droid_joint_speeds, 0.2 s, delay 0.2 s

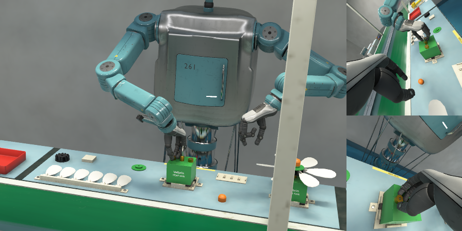R joints 66 16 -84 76 100 -83 -95, 371 -35 101, 0 -1 -100, -88 48 0, 10, tips 11 34 123, 24 62 125, 6 56 123. L joints 35 63 -38 120 80 -62 -21, 407 232 203, 1 0 -100, -47 88 0, 16, tips 15 -25 124, 16 -68 125, 7 -44 74. Torso joints 349. Base. Camera 2046 339 810, -93 -21 -31, -24 97 5

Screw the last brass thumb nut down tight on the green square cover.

[0.20, -0.61, -0.30, -0.61, -0.09, -0.85, -1.49, 0.83, -0.001, -0.007, 0.001, 0.000, 0.005, 0.000, 0.000, 0.008, 0.000, 0.00, 0.00, 0.00, -0.01, 0.00, 0.00, -0.01, 0.84, 0.000, 0.000, 0.000, 0.000, 0.000, 0.000, 0.000, 0.000, 0.000, 0.001, 0.000, 0.000, 0.00]
